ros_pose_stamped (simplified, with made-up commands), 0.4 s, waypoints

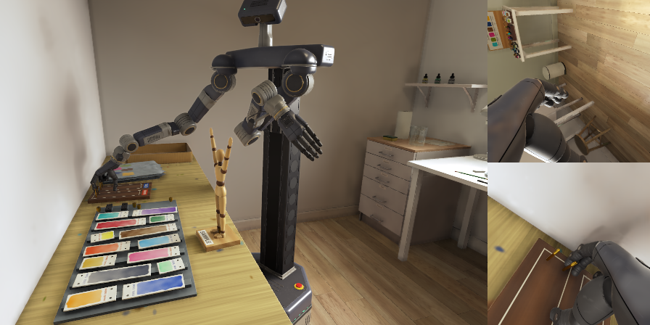R 581 -470 40, 0 0 -100, 85 -53 0, 60, tips 15 11 124, 24 89 125, 6 83 125, -10 40 66, -21 39 59. L 200 341 312, -70 29 -65, -58 -76 29, 96, tips 15 12 123, 21 -106 124, 4 -106 125, -13 -107 122, -28 -104 102. Base. Camera 1049 868 533, -69 -67 -27, -70 71 1
right_pose: {position: {x: 0.5808, y: -0.4700, z: 0.0396}, orientation: {x: 0.874, y: 0.485, z: 0.002, w: 0.002}}
right_gripper: {position: 0.0598}
right_thumb: {thumb_x: 0.0152, thumb_y: 0.0112, thumb_z: 0.1243}
right_index: {index_x: 0.0240, index_y: 0.0893, index_z: 0.1247}
right_middle: {middle_x: 0.0059, middle_y: 0.0826, middle_z: 0.1250}
right_ring: {ring_x: -0.0098, ring_y: 0.0399, ring_z: 0.0662}
right_little: {little_x: -0.0214, little_y: 0.0392, little_z: 0.0594}
left_pose: {position: {x: 0.2001, y: 0.3411, z: 0.3122}, orientation: {x: 0.840, y: -0.346, z: -0.418, w: 0.000}}
left_gripper: {position: 0.0960}
left_thumb: {thumb_x: 0.0150, thumb_y: 0.0120, thumb_z: 0.1231}
left_index: {index_x: 0.0211, index_y: -0.1057, index_z: 0.1242}
left_middle: {middle_x: 0.0040, middle_y: -0.1062, middle_z: 0.1253}
left_ring: {ring_x: -0.0125, ring_y: -0.1069, ring_z: 0.1215}
left_little: {little_x: -0.0282, little_y: -0.1044, little_z: 0.1022}
base: {forward: 0.0000, left: 0.0000, turn_left: 0.000}

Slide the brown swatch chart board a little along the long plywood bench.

right_pose: {position: {x: 0.5431, y: -0.4518, z: 0.0388}, orientation: {x: 0.875, y: 0.485, z: 0.000, w: 0.000}}
right_gripper: {position: 0.0441}
right_thumb: {thumb_x: 0.0154, thumb_y: 0.0116, thumb_z: 0.1242}
right_index: {index_x: 0.0232, index_y: 0.0770, index_z: 0.1256}
right_middle: {middle_x: 0.0059, middle_y: 0.0827, middle_z: 0.1250}
right_ring: {ring_x: -0.0100, ring_y: 0.0400, ring_z: 0.0656}
right_little: {little_x: -0.0212, little_y: 0.0393, little_z: 0.0594}
left_pose: {position: {x: 0.1995, y: 0.3416, z: 0.3122}, orientation: {x: 0.840, y: -0.346, z: -0.418, w: 0.001}}
base: {forward: -0.0001, left: 0.0001, turn_left: 0.000}
